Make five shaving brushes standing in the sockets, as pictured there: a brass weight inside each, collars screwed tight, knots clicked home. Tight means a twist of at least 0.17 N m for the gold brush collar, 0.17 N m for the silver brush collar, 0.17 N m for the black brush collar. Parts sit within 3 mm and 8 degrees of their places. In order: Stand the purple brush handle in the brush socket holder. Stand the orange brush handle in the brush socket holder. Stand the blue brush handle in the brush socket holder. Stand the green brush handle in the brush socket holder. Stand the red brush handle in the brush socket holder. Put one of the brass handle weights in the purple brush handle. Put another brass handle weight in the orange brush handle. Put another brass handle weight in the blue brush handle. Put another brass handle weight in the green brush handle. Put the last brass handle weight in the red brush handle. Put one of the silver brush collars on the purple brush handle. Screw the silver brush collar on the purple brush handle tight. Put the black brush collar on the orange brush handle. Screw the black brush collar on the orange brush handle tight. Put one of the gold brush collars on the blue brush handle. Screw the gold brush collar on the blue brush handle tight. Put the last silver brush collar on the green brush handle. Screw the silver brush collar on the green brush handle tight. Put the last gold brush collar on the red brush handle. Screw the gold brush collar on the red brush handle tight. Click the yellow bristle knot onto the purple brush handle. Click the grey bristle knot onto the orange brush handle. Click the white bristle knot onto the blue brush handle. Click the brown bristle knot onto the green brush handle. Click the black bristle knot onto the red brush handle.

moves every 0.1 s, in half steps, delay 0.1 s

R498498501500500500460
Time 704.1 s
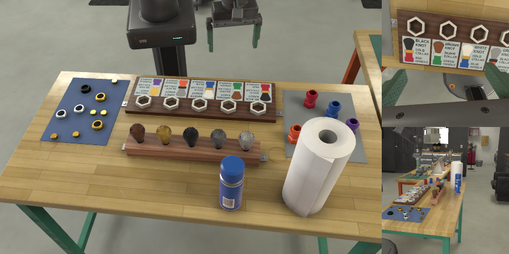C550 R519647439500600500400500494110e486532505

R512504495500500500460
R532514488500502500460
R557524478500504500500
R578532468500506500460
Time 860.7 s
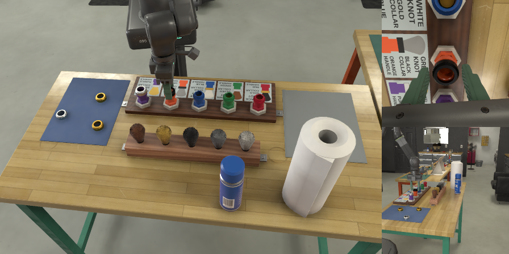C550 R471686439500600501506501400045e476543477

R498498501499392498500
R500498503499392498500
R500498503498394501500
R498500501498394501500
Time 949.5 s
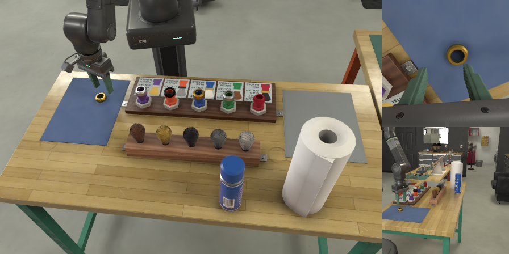C550 R411692452501600500413501549050e435548473

R488506505
hold
hold
hold
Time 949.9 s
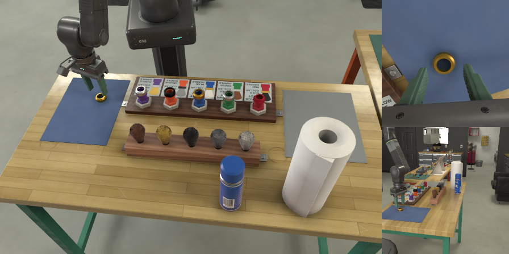C550 R409694452500600500411500545050e434548472

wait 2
R504498502
hold
R503498500
hold
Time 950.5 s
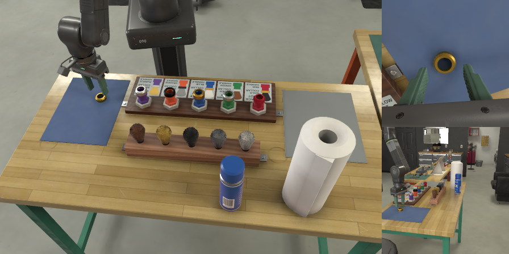C550 R409694452500600500411500545050e434548472

hold
R501520502
R501538502
R501536502
R501524502498500501479
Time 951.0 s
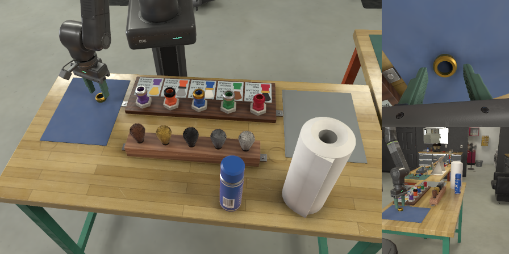C550 R409699452500600501411500545050e432553468

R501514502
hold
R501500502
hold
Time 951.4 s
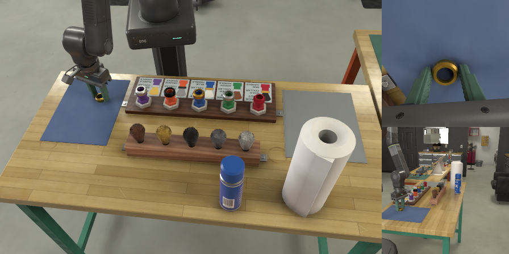C550 R409702452500600500411500546036e432555466

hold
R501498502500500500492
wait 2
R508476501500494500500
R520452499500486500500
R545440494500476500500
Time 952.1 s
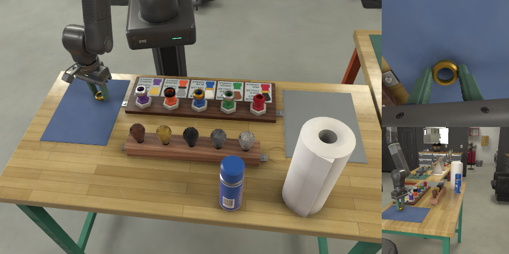C550 R411697451500600500409500541036e435550470

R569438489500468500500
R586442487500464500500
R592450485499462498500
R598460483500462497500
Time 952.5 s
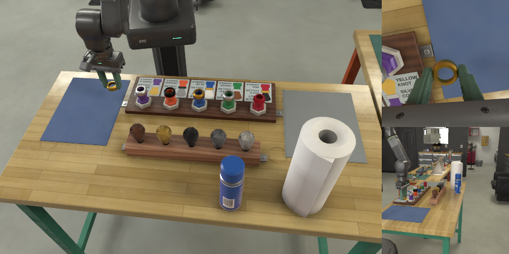C550 R426686449499600500402499519036e446543477

R601470483502462499500
R604482483500462500500
R605494482499462498500
R604498480499462498500
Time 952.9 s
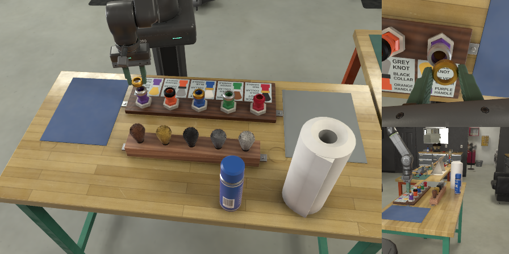C550 R451680445500600500401500486035e464538483

R604500480502462499500
R605500482502462499500
R605500482499462498500
R604500483499462498500
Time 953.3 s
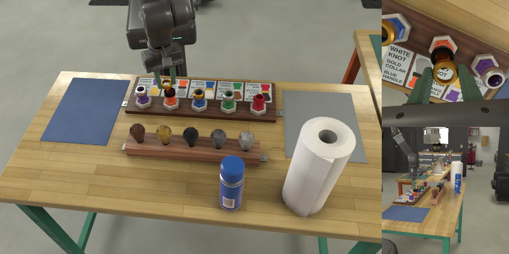C550 R474680440499600500409500458035e477540483

R605500482499462498500
R604500480500462497500
R602498482502462499500
R602498482500462500500
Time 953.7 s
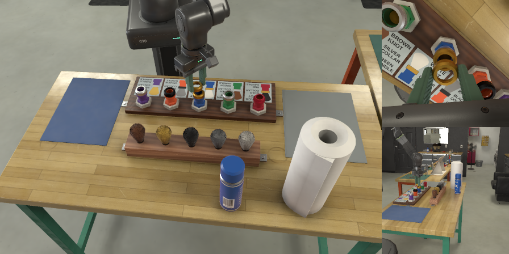C550 R495680437500600500423500436035e487542484

R604500483499462498500
R604500483499462498500
R602500482500462500500
R602502482502464499500
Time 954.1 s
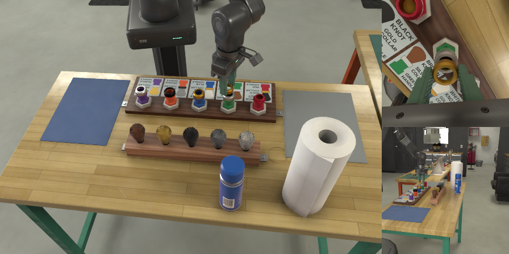C550 R518681433499600500445500416035e498546484

R596504484500464497500
R576504488499470498500
R553502492499480498500
R526500496
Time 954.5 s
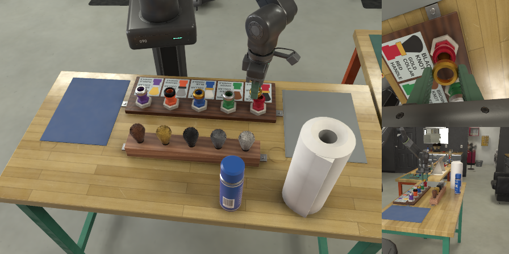C550 R539682429500600500469500405035e510553483

R506500500500498500500
hold
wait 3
R496498501
R493498501
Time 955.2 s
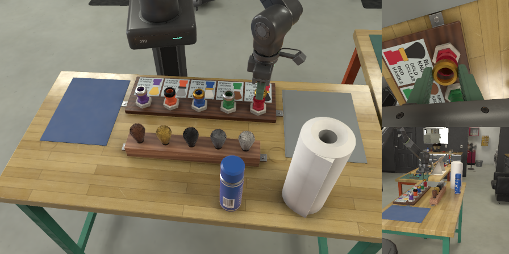C550 R540682429499600500469500405035e511554483

hold
hold
hold
R498506501
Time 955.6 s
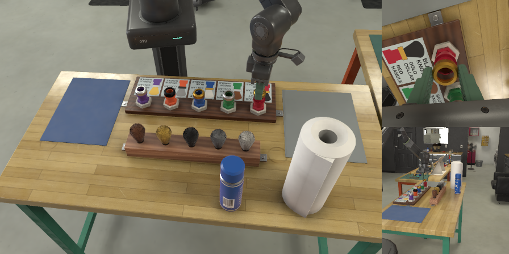C550 R539682429500600500469500405035e511554483

R498516501
R500516500
R500512500499506498500
R498506501499542498500
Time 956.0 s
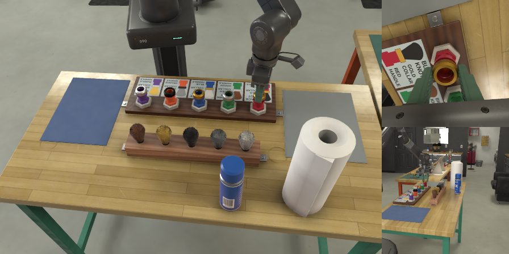C550 R539685429500600500468500405035e512556482

R497502503500580500500
R497502503500596500500
R497502503500600500500
R497502503502602499500
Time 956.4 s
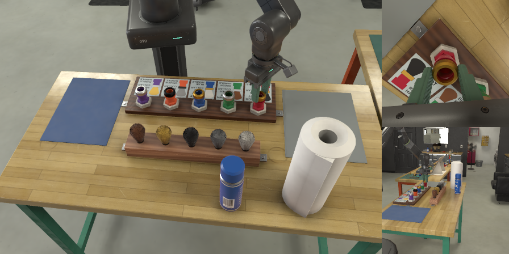C550 R539685429500600500422500438035e512556482

R497502503500602500500
R498504501500600500500
R498502501500600500500
R497502503500602500500
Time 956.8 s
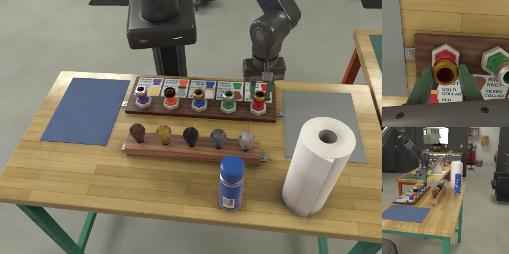C550 R539685429500600500402500519035e512556482

R497502503500602500500
R497502503500600500500
R497502503500600500500
R497504503500600500500
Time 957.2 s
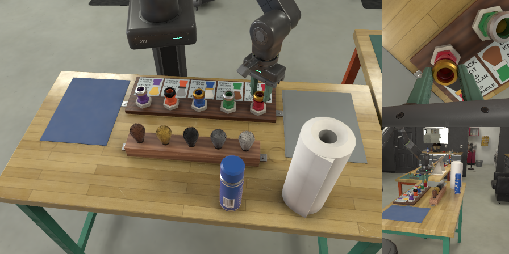C550 R539685429500600500434500575035e512556482

R497504503500602500500
R497504503500602500500
R497504503500600500500
R497504503500600500500
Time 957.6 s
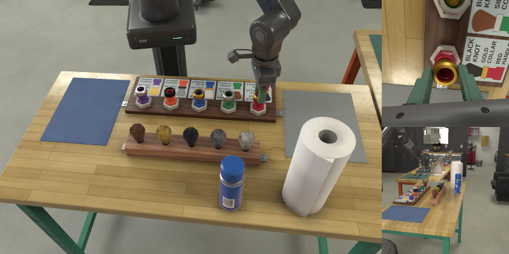C550 R539685429500600500505500600035e512556482

R497504503500594500510
R497504503500560500500
hold
hold
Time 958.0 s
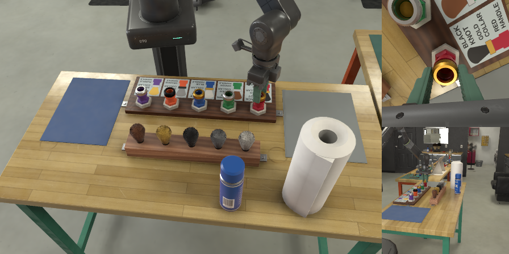C550 R539685429500600500555500583035e512556482

hold
hold
R498496501500494500500
R498496501500456500500
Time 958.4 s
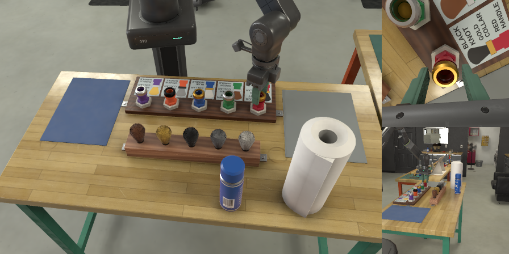C550 R539686429500600500554500584045e512556481

R498498501500414500500
R498498501499394498500
R498498501499392498500
R497498503500392500500
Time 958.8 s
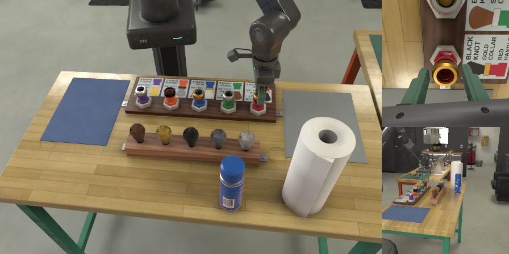C550 R539686429500600500484500599045e512556481

R497498503500392500500
R498498501500392500500
R498498501500392500500
R498498501500394500500
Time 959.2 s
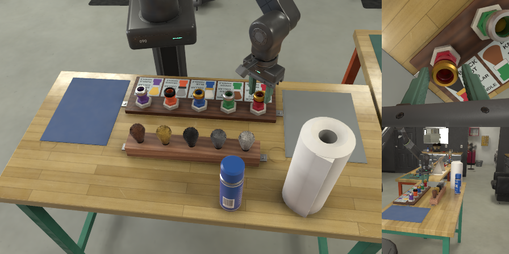C550 R539686429500600500417500555045e512556481

R498498501500394500500
R498498501500392500500
R498498501500392500500
R498498501500392500500
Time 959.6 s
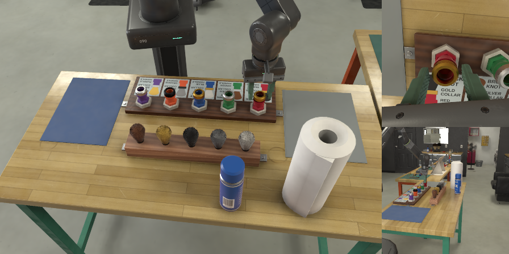C550 R539686429500600500403500477045e512556481

R497498503500392500500
R497498503500392500500
R498498501500392500500
R498498501500392500500
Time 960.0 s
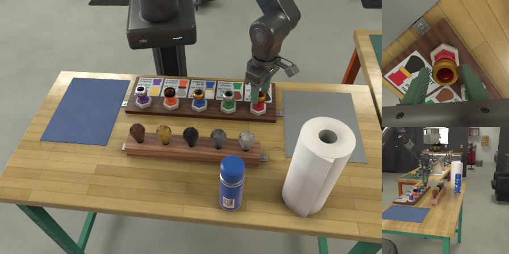C550 R539686429500600500443500418045e512556481

R498498501500392500500
R498498501499392498500
R498498501499394498500
R497498503500394500500
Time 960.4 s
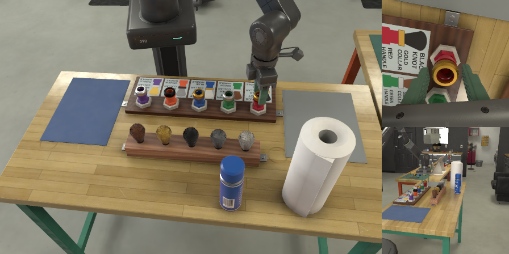C550 R539686429500600500531500405045e512556481

R498498501500392500500
R498498501500392500500
R498498501500392500500
R498498501500392500500
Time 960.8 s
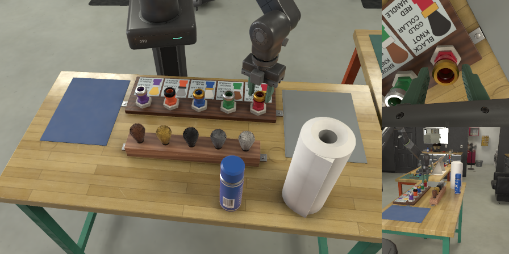C550 R539686429500600500591500458045e512556481

R498498501500392500500
R498498501499392498500
R498498501499400498483
R497498503500436500500
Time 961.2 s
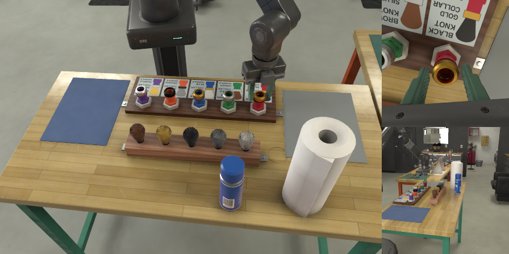C550 R539686429500600500593500536045e512556482

R498498501500474500500
R498498501500492500500
hold
R498498501500500500492
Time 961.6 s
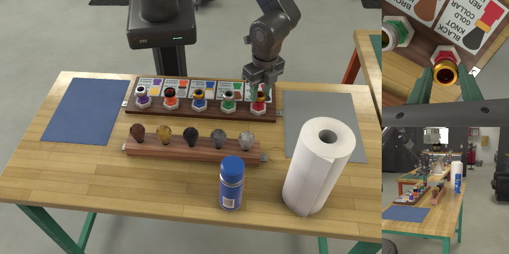C550 R539686429500600500588500548035e512556482

hold
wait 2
R497498503500546500500
R497498503500592500500
R498498501500608500500
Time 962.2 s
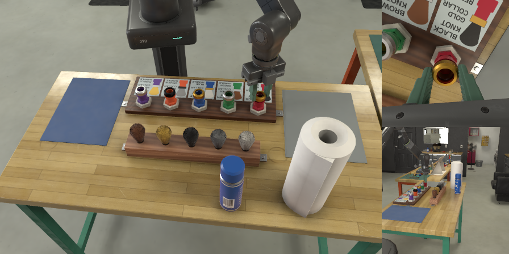C550 R539686429500600500599500515035e512556481

R498498501500608500500
R498498501500608500500
R498498501498608501500
R498498501498608501500
